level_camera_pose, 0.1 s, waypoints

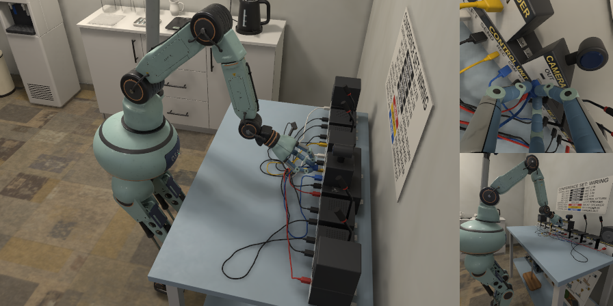R 277 891 1056, 84 51 -20, 4 -42 -90, 12, tips 0 -17 146, 5 3 142, -15 11 148. Base. Camera 1027, 0 62 78, 100 0 0
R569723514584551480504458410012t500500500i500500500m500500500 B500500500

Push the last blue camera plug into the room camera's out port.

R571722514581555478502460408000t500509496m506489495
